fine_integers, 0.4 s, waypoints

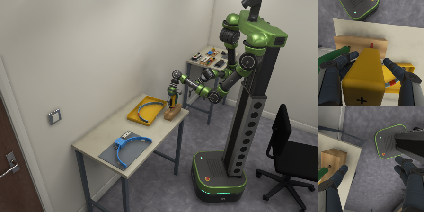R 297 -124 1012, 0 0 -100, -98 19 0, 109, tips 0 -64 146, 12 63 147, -12 62 147. L 523 -52 1005, -2 -6 -100, 58 81 -6, 56, tips 0 37 145, 12 -36 146, -12 -36 146. Base. Camera 788 1637 2132, -8 -82 -57, -100 7 4
29736,-12421,101151,-20009,24154,21,10917,0,-6375,14603,1151,6260,14684,-1152,6246,14672,52312,-5221,100514,9611,29876,-1047,5619,0,3713,14548,1152,-3584,14620,-1151,-3647,14631,0,0,0

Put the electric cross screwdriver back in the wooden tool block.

29753,-12429,101148,-20008,24152,5,10921,0,-6315,14601,1152,6271,14671,-1151,6279,14665,47686,-2305,104407,11653,29211,-14,5625,0,3707,14555,1151,-3597,14613,-1152,-3660,14623,5,-4,-2
